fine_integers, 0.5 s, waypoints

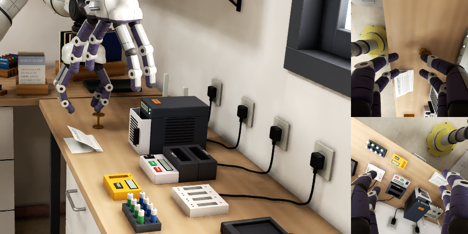R 645 -234 317, 0 0 -100, -72 69 0, 202, tips 29 -117 235, 29 116 235, -29 116 235, -29 -116 235. L 547 203 96, 0 0 -100, 97 26 0, 69, tips 29 47 235, 29 -47 234, -29 -47 234, -29 47 234. Camera 652 -1809 689, 11 95 -30, 99 -9 7
64545,-23355,31674,12365,-28880,-1,20170,2948,-11662,23464,2948,11640,23471,-2948,11640,23471,-2948,-11640,23471,54668,20284,9613,19133,24876,44,6883,2947,4725,23457,2948,-4719,23436,-2948,-4688,23421,-2948,4697,23428

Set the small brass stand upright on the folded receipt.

64531,-23403,31675,12361,-28882,-2,20170,2948,-11659,23465,2948,11634,23473,-2948,11634,23473,-2948,-11634,23473,59901,27160,9247,19140,24866,12,6913,2947,4785,23422,2948,-4809,23454,-2948,-4706,23423,-2948,4741,23439
